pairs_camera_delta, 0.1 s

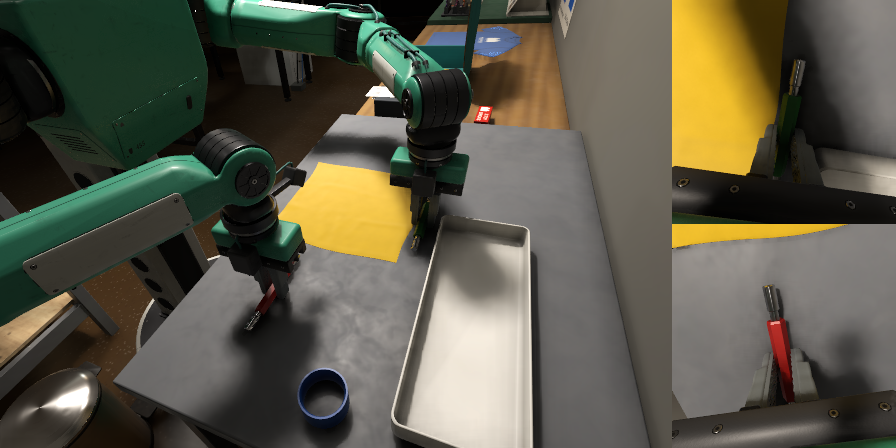R -92 94 528, 10 75 65, 92 18 -35, 16. L 151 -11 612, 8 75 65, 92 19 -33, 16. Camera 417, -10 -76 -65

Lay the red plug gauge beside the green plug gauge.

R: position x=-1 y=-2 z=-1 rotation rx=+0.0 ry=+0.1 rz=-0.1 grip=-16 | L: position x=-1 y=-2 z=-1 rotation rx=-0.1 ry=+0.1 rz=-0.1 grip=-16
